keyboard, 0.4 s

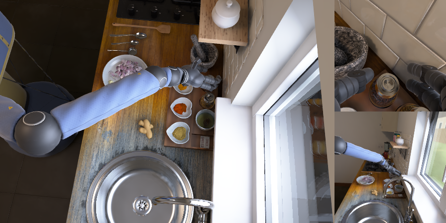R 214 1193 614, 69 63 36, 59 -21 -78, 55, tips 0 -39 177, 15 38 178, -15 39 178. Base. Camera 2214, 2 94 35, 100 -2 0

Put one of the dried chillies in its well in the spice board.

> a29 r18 s3 e7 j1 x1
